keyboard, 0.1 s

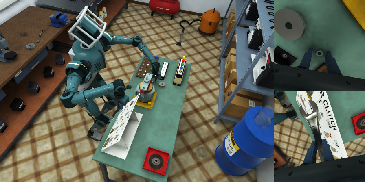R -68 1049 762, 0 100 0, 86 0 -50, 17. L 220 1376 1317, -1 100 1, -98 -1 -20, 35. Base. Camera 2150, 3 76 65, 100 -4 0

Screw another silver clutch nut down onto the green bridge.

R> x17 L> x34
